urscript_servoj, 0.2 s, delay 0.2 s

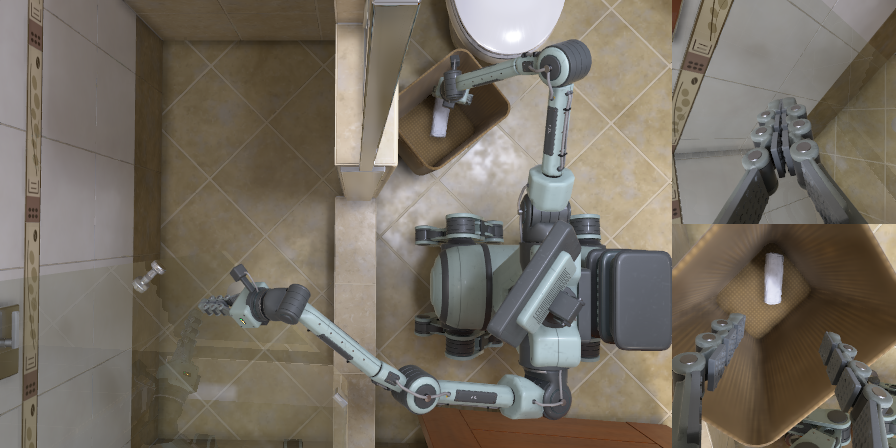R joints -2 124 -53 117 -77 39 -69, 242 -562 488, -14 -10 -99, -96 28 11, 72. L joints 115 -5 -83 34 -119 74 -4, 838 -3 974, 81 9 -58, -37 -69 -62, 0. Torso joints 76. Camera 524 -162 2293, 3 -1 -100, -100 -1 -3
servoj([-0.0334, 2.1674, -0.9168, 2.0466, -1.3522, 0.6830, -1.2006]) # right
rq_move(96) # right
servoj([1.9985, -0.0795, -1.4483, 0.5849, -2.0759, 1.2881, -0.0721]) # left
rq_move(255) # left
set_torso([0.076])

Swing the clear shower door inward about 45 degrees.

servoj([1.9970, -0.0886, -1.4559, 0.5613, -2.0828, 1.2787, -0.0789]) # left
